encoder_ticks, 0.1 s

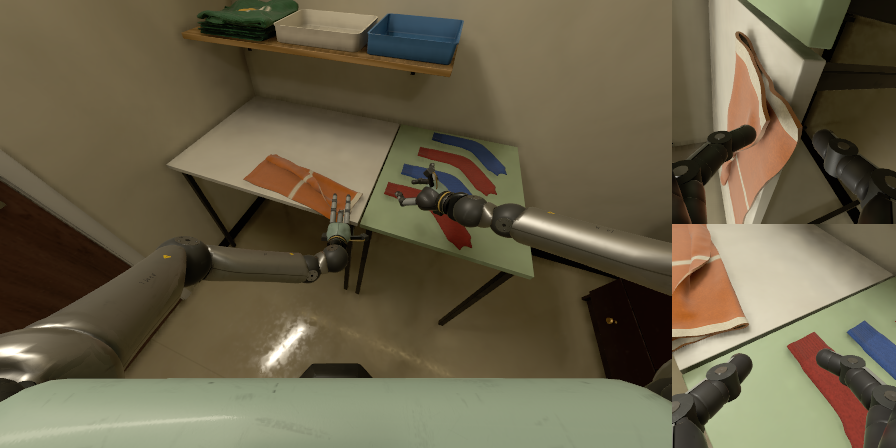R joints 62 64 -90 105 -2 -18 152, 678 -234 907, 80 39 -45, 53 -81 25, 50, tips 0 -35 145, 23 102 130, 0 33 146, -23 102 129. L joints 55 16 -110 81 31 -60 80, 651 -21 764, 89 -10 -45, -45 1 -89, 44, tips 0 32 145, 23 -101 131, 0 -30 147, -23 -103 129. Torso joints 721. Base. Head 0 53. Camera 130 -2 1440, 60 0 -80, 0 -100 0
2755,2776,1027,3240,2029,1846,3781,50,0,-35,145,23,102,130,0,33,146,-23,102,129,2673,2226,798,2970,2405,1371,2959,44,0,32,145,23,-101,131,0,-30,147,-23,-103,129,721,0,0,2048,2048,2647

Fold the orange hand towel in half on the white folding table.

2755,2776,1027,3240,2029,1846,3781,49,0,-35,145,23,102,129,0,33,146,-23,103,130,2670,2219,802,2952,2403,1378,2961,44,0,33,145,23,-103,129,0,-30,147,-23,-103,129,721,0,0,2048,2046,2647
